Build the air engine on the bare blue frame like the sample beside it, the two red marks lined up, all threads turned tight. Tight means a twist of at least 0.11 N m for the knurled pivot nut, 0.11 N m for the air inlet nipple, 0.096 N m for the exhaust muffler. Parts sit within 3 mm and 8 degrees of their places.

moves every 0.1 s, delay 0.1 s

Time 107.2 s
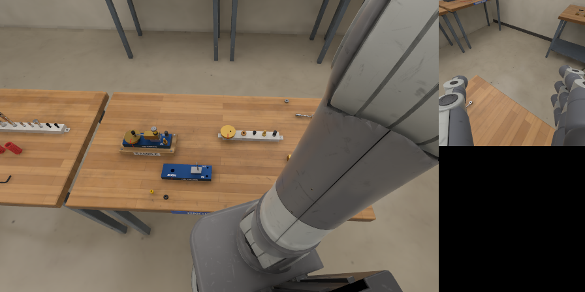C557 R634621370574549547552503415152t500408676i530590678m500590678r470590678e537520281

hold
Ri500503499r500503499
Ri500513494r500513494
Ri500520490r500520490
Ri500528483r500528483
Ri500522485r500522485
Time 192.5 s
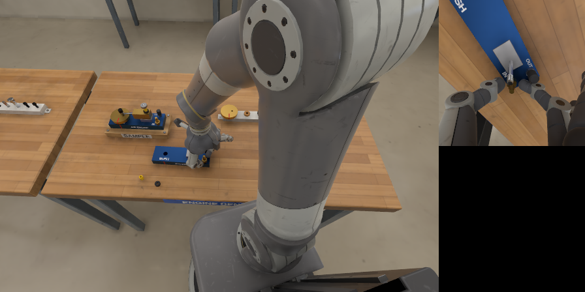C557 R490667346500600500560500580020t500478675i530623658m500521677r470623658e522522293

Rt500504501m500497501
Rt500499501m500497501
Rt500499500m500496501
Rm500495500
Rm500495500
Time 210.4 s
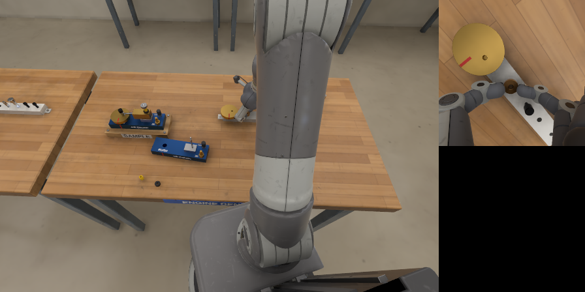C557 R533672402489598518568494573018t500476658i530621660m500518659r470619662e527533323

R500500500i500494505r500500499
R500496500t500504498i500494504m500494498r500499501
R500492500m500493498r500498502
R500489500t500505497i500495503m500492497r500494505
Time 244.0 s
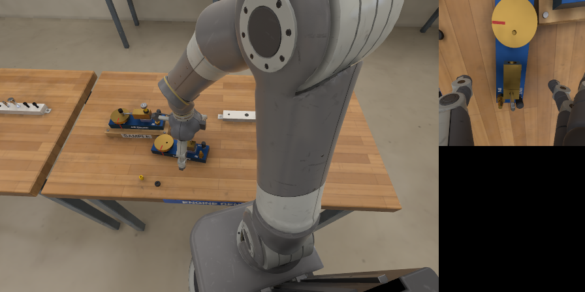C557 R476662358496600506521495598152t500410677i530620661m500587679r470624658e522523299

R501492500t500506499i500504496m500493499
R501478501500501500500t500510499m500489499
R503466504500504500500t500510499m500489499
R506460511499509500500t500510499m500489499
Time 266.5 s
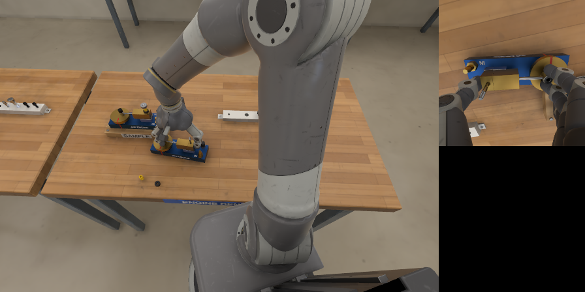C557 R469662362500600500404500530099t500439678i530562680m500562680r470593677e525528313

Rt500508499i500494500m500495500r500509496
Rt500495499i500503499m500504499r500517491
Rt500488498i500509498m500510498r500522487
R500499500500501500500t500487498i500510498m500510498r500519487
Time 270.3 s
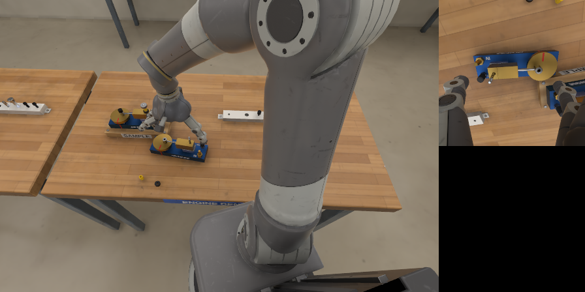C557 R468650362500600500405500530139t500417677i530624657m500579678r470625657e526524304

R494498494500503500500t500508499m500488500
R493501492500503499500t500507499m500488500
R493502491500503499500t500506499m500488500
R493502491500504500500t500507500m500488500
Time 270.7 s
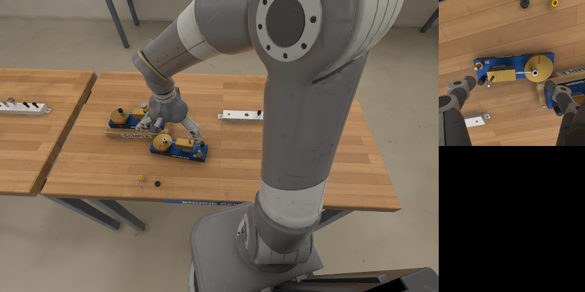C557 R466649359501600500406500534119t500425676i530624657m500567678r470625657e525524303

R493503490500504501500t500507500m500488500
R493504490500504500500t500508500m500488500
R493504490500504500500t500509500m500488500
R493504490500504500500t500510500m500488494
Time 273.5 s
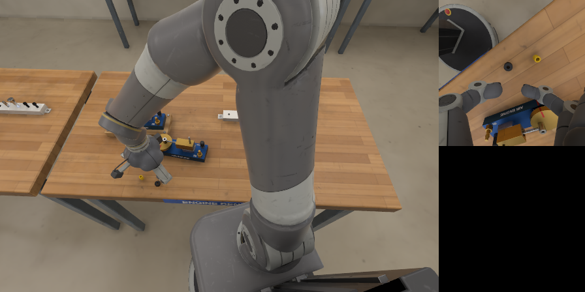C557 R450665330501600500425500566030t500472658i530625656m500526660r470619662e515526304

R498504495500502501500r500503497
R498504495500502501500r500503497
R499504496
R499504497500501500500r500505496
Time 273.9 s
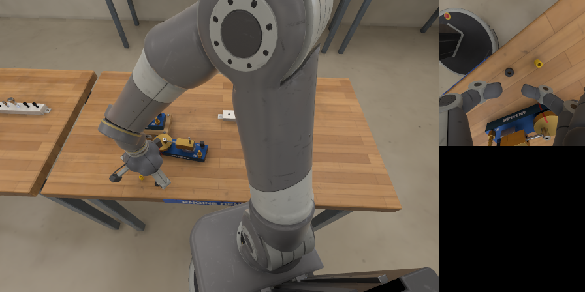C557 R449666328500600500427500568030t500472658i530625656m500526660r470616664e513526305

R499504497
R499504497500501500500
R500504498r500505496
Rr500505496
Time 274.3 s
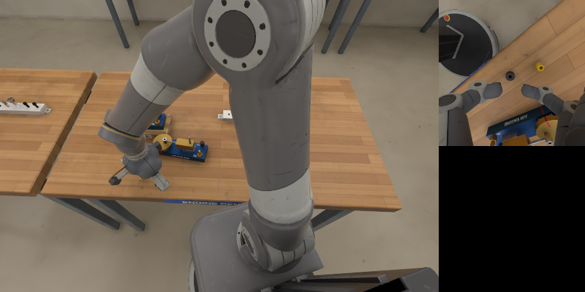C557 R448668326500600500428500569030t500472658i530625656m500526660r470621661e512527305

hold
hold
R500509500
R500517500
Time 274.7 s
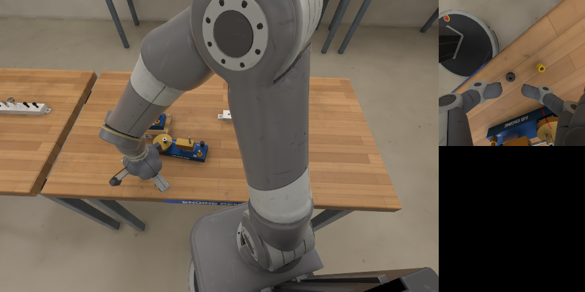C557 R448669327500600500428499569030t500472658i530625656m500526660r470624657e511528307

R500519500
R500516499
R500512500500500500500
R500508500
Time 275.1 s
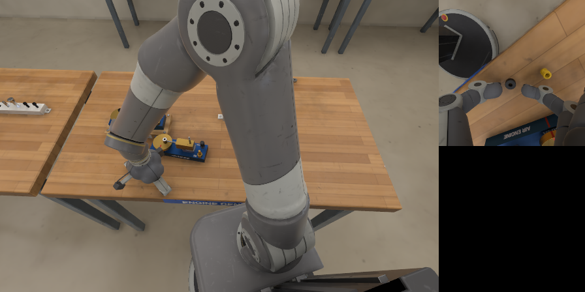C557 R448677326500600500428500569030t500472658i530625657m500526660r470625657e507530311

R500504500
hold
hold
R500500501t500504500m500496500
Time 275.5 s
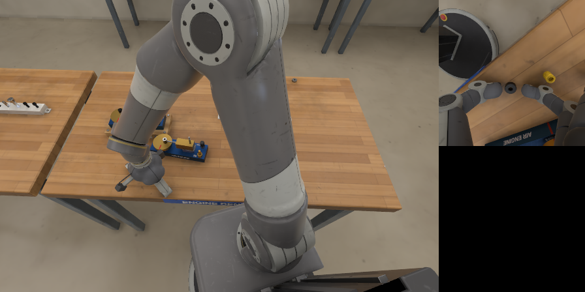C557 R448679326500600500428500569030t500473658i530625657m500525660r470625657e507531312

Rt500505500m500495500
Rm500495500
Rt500503500m500495500
Rt500503500m500495500
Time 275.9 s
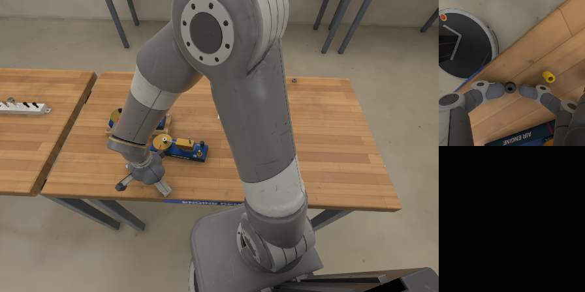C557 R448679326500600500428500569020t500477658i530625657m500520660r470625657e507531312

Rm500495500
Rt500503500m500495500
Rt500499500m500499500
Rt500501499i500498502m500498498r500498502
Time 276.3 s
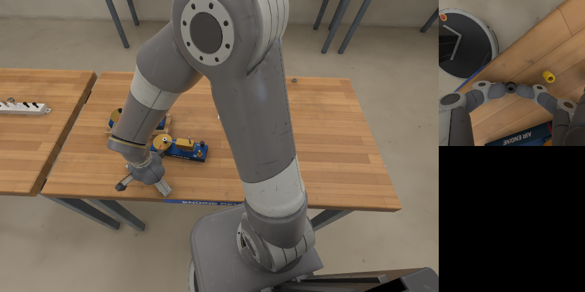C557 R448678326500600500428500569015t500478658i530625657m500516660r470625657e507531312

Rt500502498i500494505m500496497r500493506
Ri500492506
Rt500503499i500493506m500496499r500492506
Ri500492506r500492506
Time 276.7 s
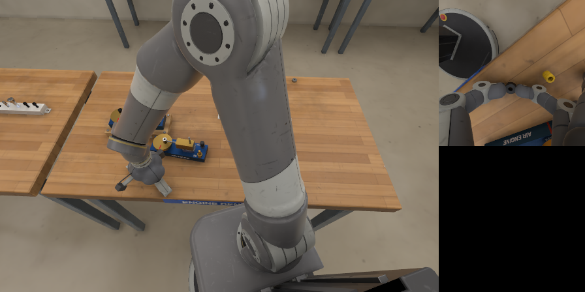C557 R448678326500600500428500569013t500479657i530619662m500515659r470618663e507531312

Ri500492506r500492506
Rt500503499i500492506m500496499r500492506
Ri500492505r500492505
R501499499i500492505r500492505
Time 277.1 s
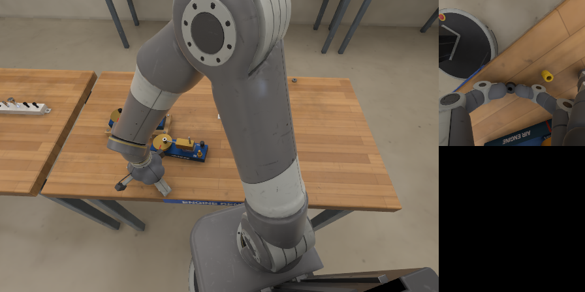C557 R448678327499600501428499569012t500480657i530614666m500515660r470614666e507531311

R501497499
R501494499t500503499i500492505m500495498r500492505
R501491500i500492505r500492505
R502485503499503499500
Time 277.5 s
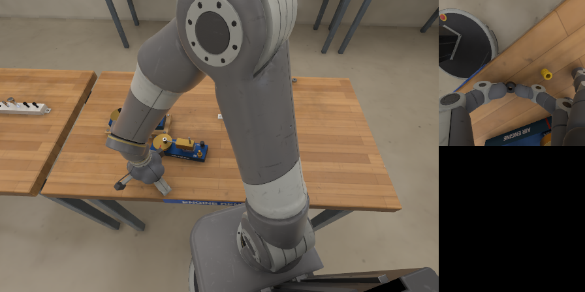C557 R448675326500600500428500569011t500480658i530605672m500514660r470605672e509529310

R504480507499506500500
R507476512500509500500
R510475516500513500500
R512475519500516500500
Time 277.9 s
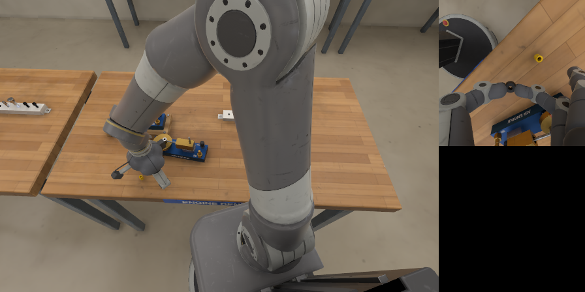C557 R452664333500600500441500581011t500480658i530602673m500514660r470602673e515526303

R514477520500516499500
R515479520500516499500
R515481519500517500500
R516482519500517500500
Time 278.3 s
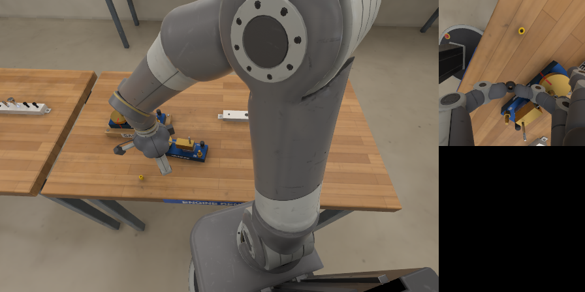C557 R458655340500600500461500592011t500480658i530602673m500514660r470602673e520523296

R516483519500517499500
R516484518500516499500
R517486517500516500500
R518487517500516500500
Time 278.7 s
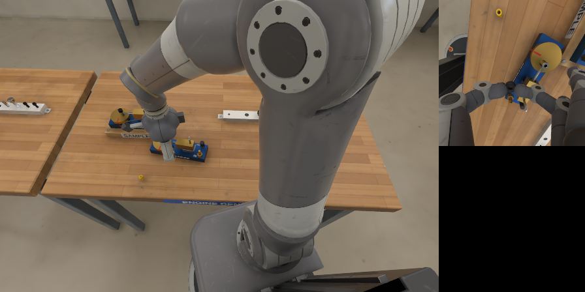C557 R465648348500600500486500599011t500480658i530602673m500514660r470602673e523522292

R518488517500517500500
R518491517500517500500
R518495515500516499500
R515502511500512499500
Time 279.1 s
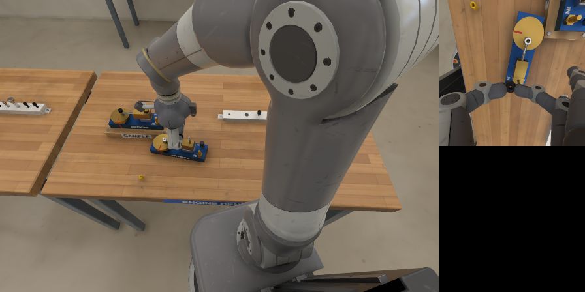C557 R473644355500600500512500599011t500480658i530602673m500514660r470602673e525521291

R511508508500509500500
R505506504
R501502501
R500500500
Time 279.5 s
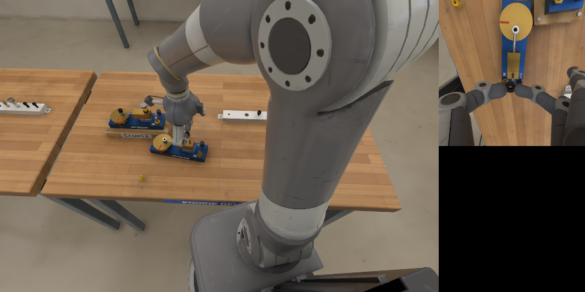C557 R476646358500600500520500598011t500480658i530602673m500514660r470602673e525522292

hold
R501501500
R502505502
R504510504
R503510503
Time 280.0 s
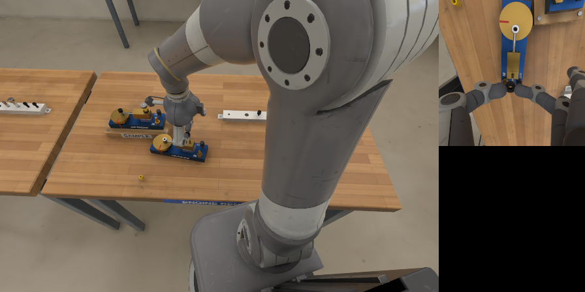C557 R477649359500600500520500598011t500480658i530602673m500514660r470602673e525522294

R501508501
R500506500
R500505500
R501504500
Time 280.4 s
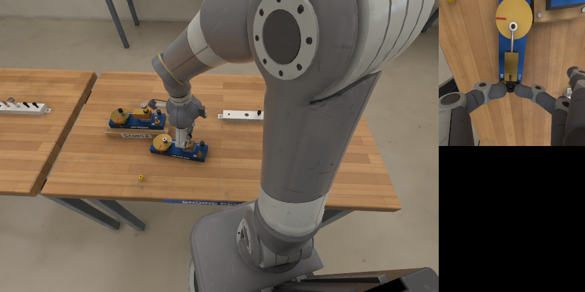C557 R477651359500600500520500598011t500480658i530602673m500514660r470602673e525522296

R501503500
R500502500
hold
hold
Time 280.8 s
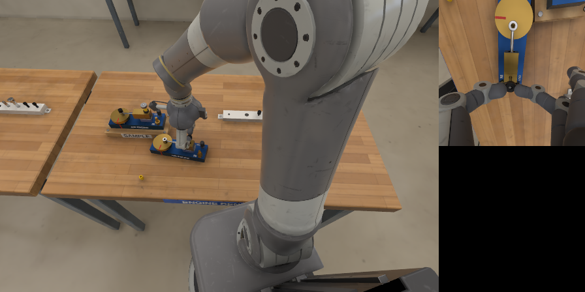C557 R477653359500600500520500598011t500480658i530602673m500514660r470602673e524523297

hold
R500502499
R501503499
R501503500
R501503500
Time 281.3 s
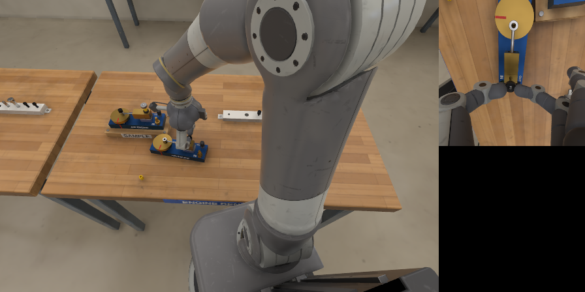C557 R477654359500600500520500598011t500480658i530602673m500514660r470602673e524523297

R500503500
R500503500
hold
hold
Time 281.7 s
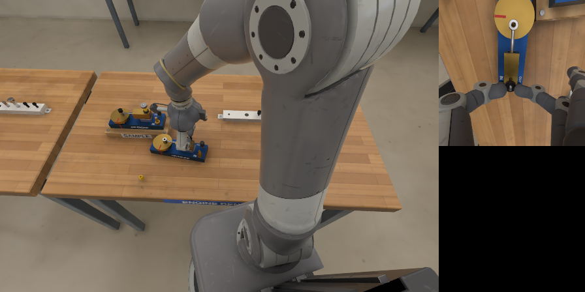C557 R478655359500600500520500598011t500480658i530602673m500514660r470602673e524523298

hold
R500505500
R500510500
R500510500
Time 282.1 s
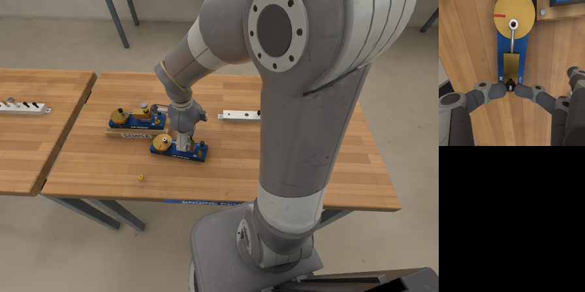C557 R477658359500600500520500598011t500480658i530602673m500514660r470602673e524523300

R500508500
R500506499
R500504500m500497499r500499500
R500502500t500501500m500499500r500499500
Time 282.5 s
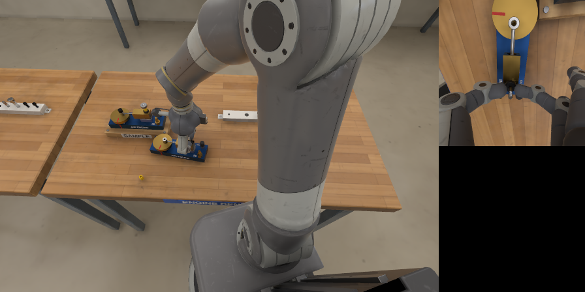C557 R477660359500600500520500598011t500480658i530602673m500514660r470601674e523524302

R500501500500499500500t500499500m500501500r500501500
Rt500497500m500502500r500501500e503500503
Rt500496500m500504500
R501500500t500495500i500501499m500506500r500501499
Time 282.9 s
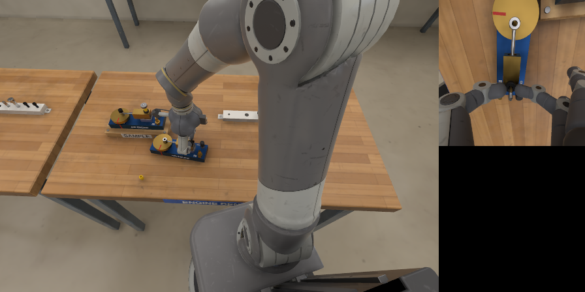C557 R477660359500600500519500598015t500478658i530602673m500516660r470602673e524524303

Rt500494500i500512493m500509500r500512493
Ri500516490m500508500r500515490
Ri500515490r500513491
Rt500499500i500511491r500506495
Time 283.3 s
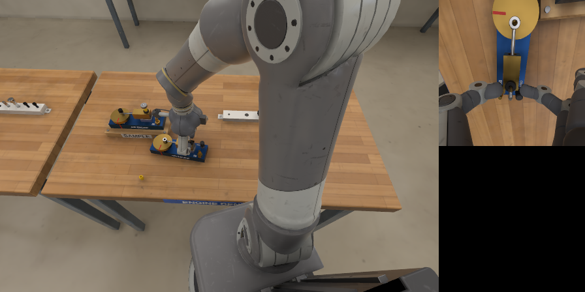C557 R477660359500600500519500598029t500472658i530617663m500525660r470613666e524524303

R500498500t500503500i500508493m500499500r500512490
R499486500500499500500t500505500i500505496m500496499r500509492
R497473499500498500500t500503500i500505496m500497500r500509492
R491464496500497500500i500503497m500498500r500504496
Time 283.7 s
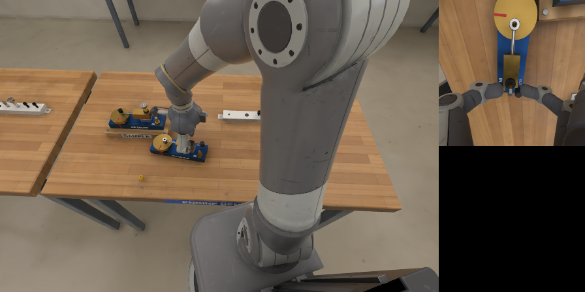C557 R476652358500600500517500599023t500476657i530623658m500522660r470620661e525523298

R484461494500494500500t500498500i500502498m500500501r500505495
R476462491500491499500t500499500i500503498r500503497
R470466488499488499500i500504496r500503497
R464473484499485500500i500502498r500503497
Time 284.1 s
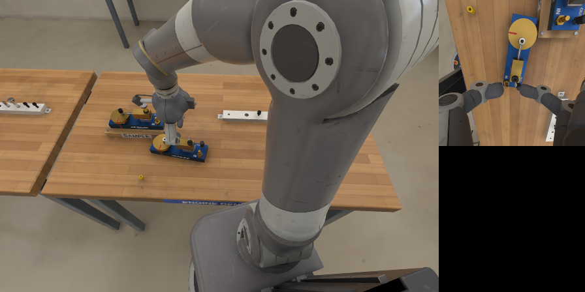C557 R465636354500600500501500600025t500475658i530624657m500523660r470618663e525521290

R460481480500484500500r500506494
R459492476500483500500r500507494
R459502475499483500500
R462514475499484500500r500503497
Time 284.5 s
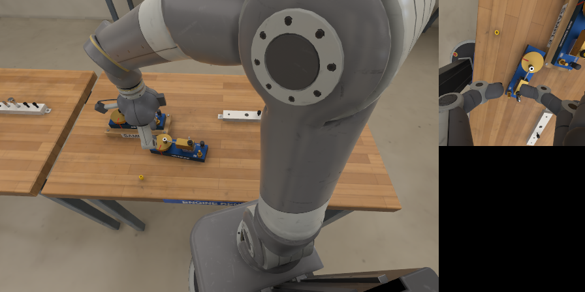C557 R447634343501600500475500597025t500475658i530625657m500523660r470623659e521522292

R467525475500486500500r500503497
R474533478500488501500
R480539482500491501500
R486541488500494501500r500505496
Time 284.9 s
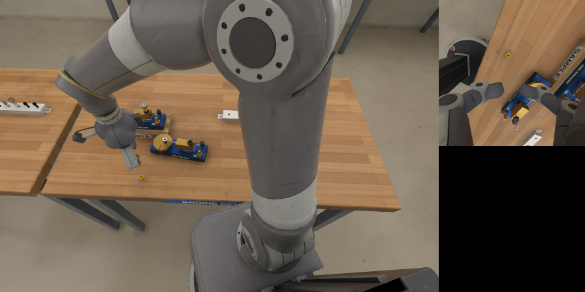C557 R436649334501600500459500591025t500475658i530625657m500523660r470621660e513526302

R491540492500496501500
R496536495500498501500r500503497
R498531497500499501500
R499525499e492509515
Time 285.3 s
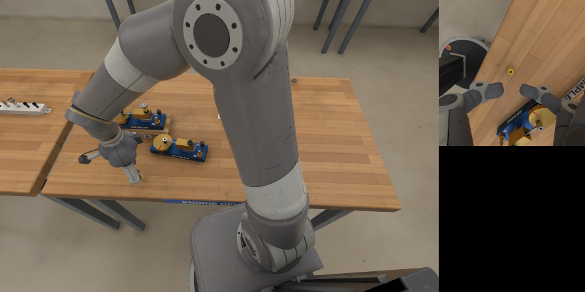C557 R434663332501600500456500590025t500475658i530625657m500523660r470625657e506531311

R500520500
R501511500
hold
hold
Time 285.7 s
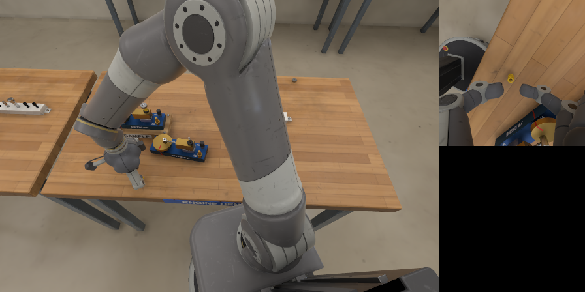C557 R433668332500600500456500590025t500475658i530625657m500523660r470625657e504533314

hold
hold
hold
R500509500
R501517501
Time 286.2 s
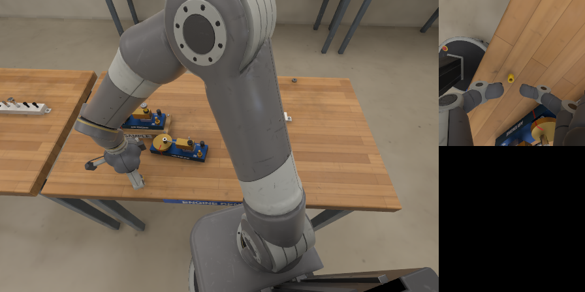C557 R433670332500600500456500590025t500475658i530625657m500523660r470625657e503533315

R501519501
R500516500
R500512499
R500509500
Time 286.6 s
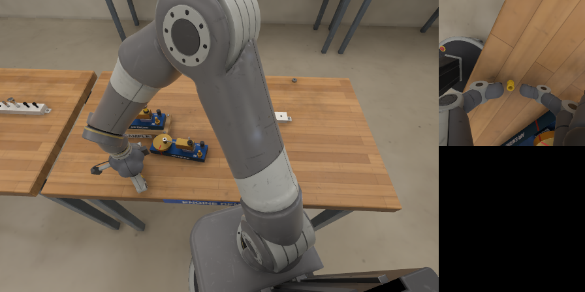C557 R434677332500600500456500590025t500475658i530625657m500523660r470625657e500536318

hold
R500501500
Rt500504500m500495499
Rt500505500
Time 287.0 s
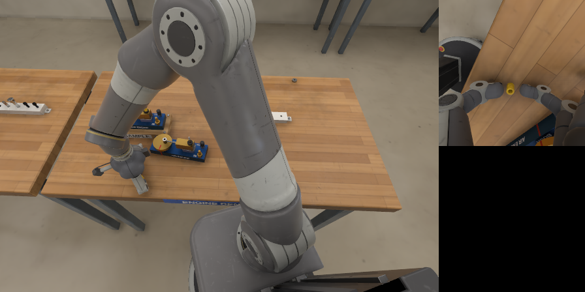C557 R434678332500600500456500590023t500475657i530625657m500522660r470625657e499537318

Rm500495500
Rt500504500m500495500
Rm500495500
Rt500503500m500495500
